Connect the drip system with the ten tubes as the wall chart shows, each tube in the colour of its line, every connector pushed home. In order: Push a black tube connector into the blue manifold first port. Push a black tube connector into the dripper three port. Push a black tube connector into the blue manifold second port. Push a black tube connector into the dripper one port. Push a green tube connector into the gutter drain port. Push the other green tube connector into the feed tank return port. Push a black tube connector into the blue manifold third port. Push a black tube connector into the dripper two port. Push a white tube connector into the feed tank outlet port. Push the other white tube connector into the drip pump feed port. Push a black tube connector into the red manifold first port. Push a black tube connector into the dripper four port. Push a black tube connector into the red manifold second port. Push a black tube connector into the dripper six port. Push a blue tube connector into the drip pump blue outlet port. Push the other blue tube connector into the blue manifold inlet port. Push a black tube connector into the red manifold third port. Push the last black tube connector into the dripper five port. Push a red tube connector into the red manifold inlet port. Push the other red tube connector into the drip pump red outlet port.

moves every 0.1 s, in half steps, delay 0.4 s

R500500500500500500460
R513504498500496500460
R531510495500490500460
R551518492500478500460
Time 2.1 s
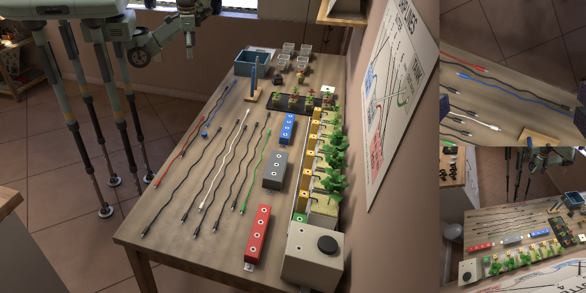C539 R468616540500600500492500600120e473597620

R565526487501468498460
R582534483501460498460
R594542478499456497460
R605550475499454497460
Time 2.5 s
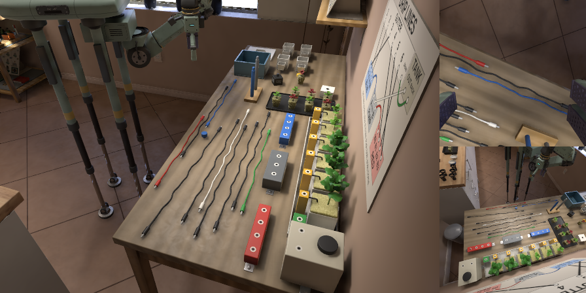C539 R473618539500600500486500599106e474597620

R612556475499454497460
R612556475499454497460
R610558474500456496465
R610562474500456496500
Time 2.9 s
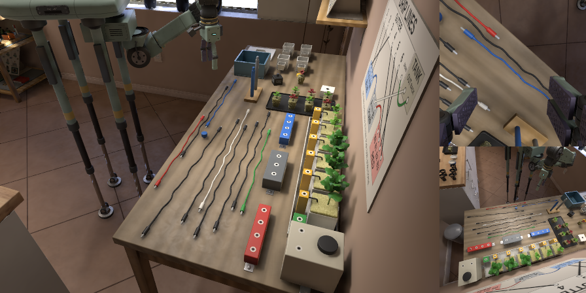C539 R491626535500600501457499590070e475599617

R608564473500454496500
R607566474502452497500
R601568473502454497500
R588568475500460496500
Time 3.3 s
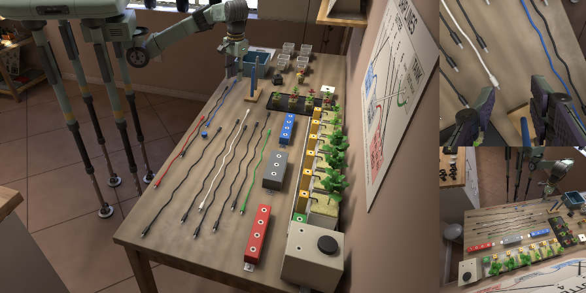C539 R515638529501600502429499571033e479604608

R574564480499468497500
R554558487499480497500
R534552490499490497500
R517534494
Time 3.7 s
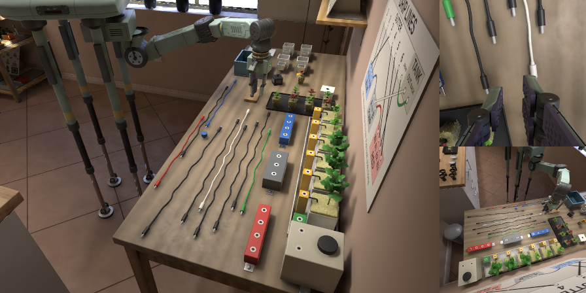C539 R538653524500600503409499542021e482612592

R506514497
R503502499499500497500
R500500500
hold
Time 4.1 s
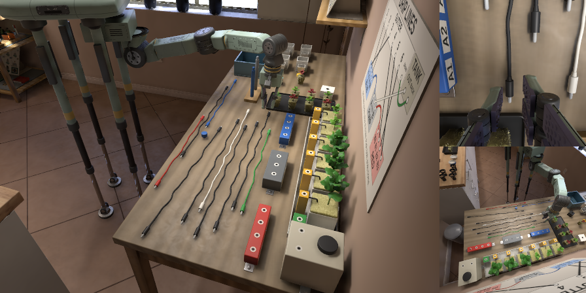C539 R548665521500600503405499530021e482620579

R500500500500500500497
R500510500
R498528499
R499538497
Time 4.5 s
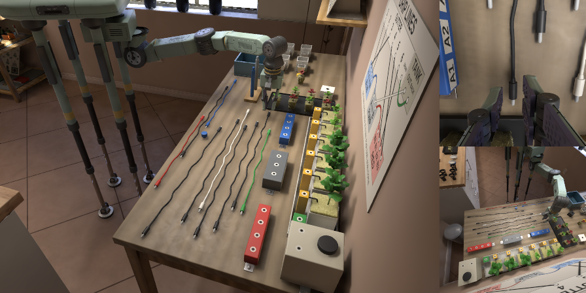C539 R548666521501600503405500530021e482621580

R501540498
R500532500
R500520500500500500482
R500510500
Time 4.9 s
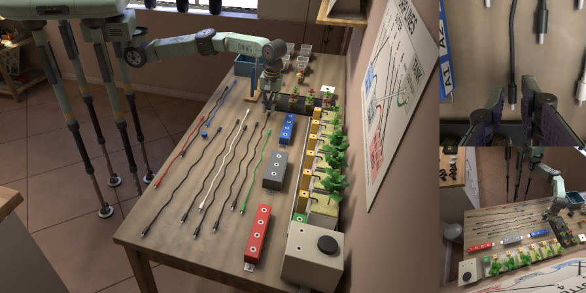C539 R548670521501600503405500530018e483622581

hold
hold
hold
hold
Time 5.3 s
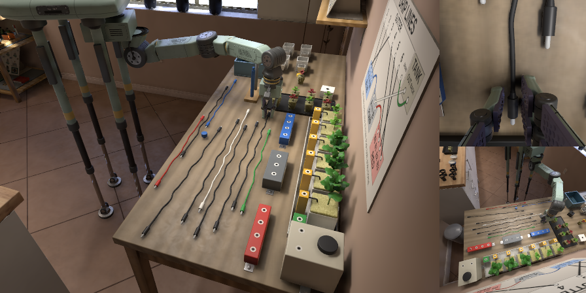C539 R548676521501600503405500530017e484625582

hold
hold
R500478500500496500500
R499456497500490500500
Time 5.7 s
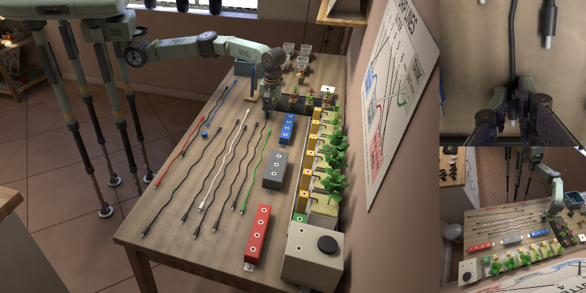C539 R548676521501600503405500530011e484625582

R497448494500472500500
R496458491500454500500
R497466489500440500500
R495474488500432500500
R496478486500428500500
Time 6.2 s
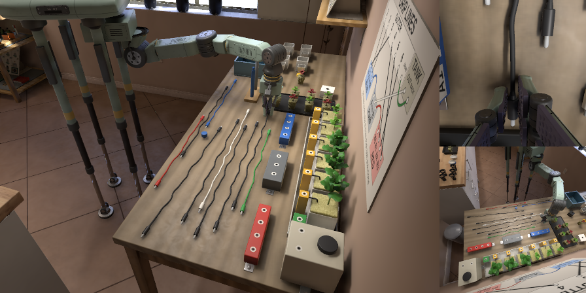C539 R548671521501600503404500527011e483623581

R496478486498424499500
R496480484494424494500
R498484483489426491500
R499488486483428486500
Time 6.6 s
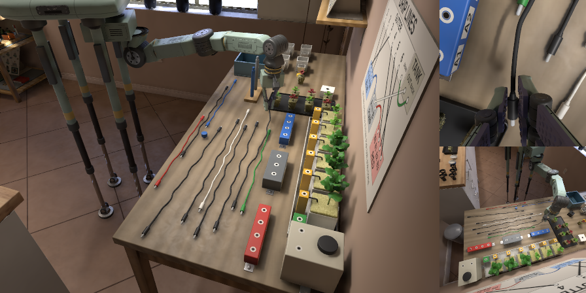C539 R547664519500600503400500491011e480620574

R500490484482428480500
R500490484481432473500
R500492484484434468500
R501494487488434465500
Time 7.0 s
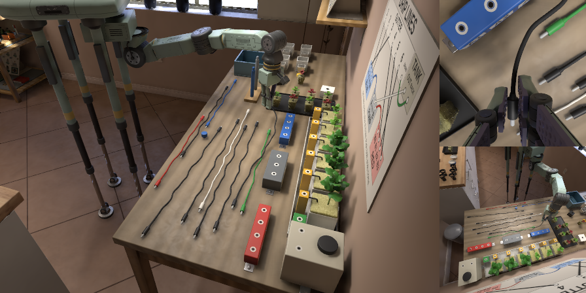C539 R547659515502600499425501434011e480618575

R503494488493432464500e494484503
R504494489497434461500e500506477
R507496488501436459500e497510454
R510498487508446449500
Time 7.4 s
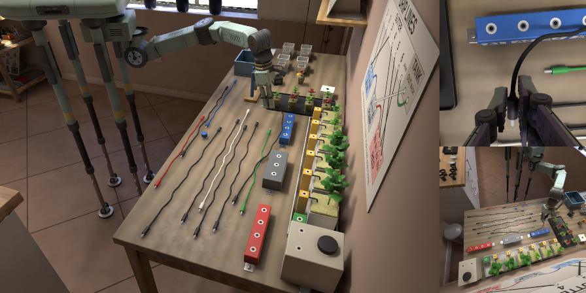C539 R547657512525597493468501405011e482612590

R512496486514458441500
R519496488519476432500
R526498492522492430500
R532500497526498432500
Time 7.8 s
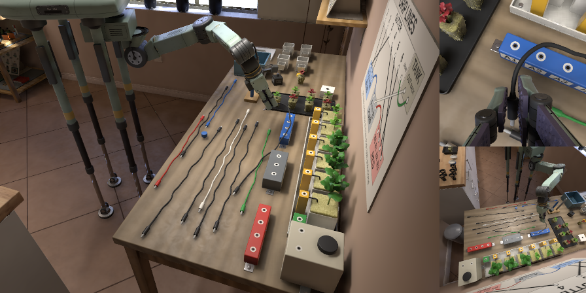C539 R548656509552585509517500401011e481611587

R536502502524500435500
R543504506519500447500
R549506512515500458500
R545506514509500477500
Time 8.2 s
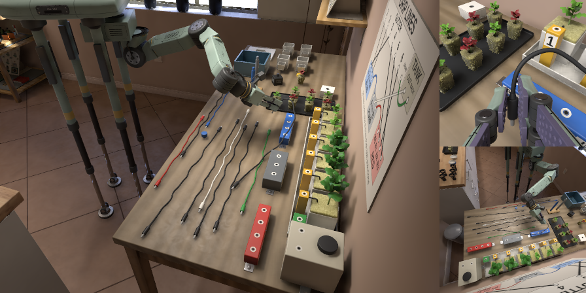C539 R552656507581550530536498407011e477611574

R538506515
R523504511
hold
hold
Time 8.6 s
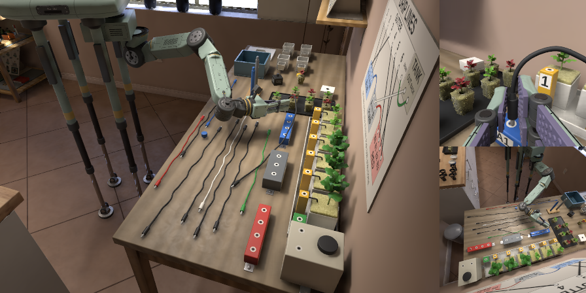C539 R561656508593508535536497407011e477619566

hold
hold
hold
hold
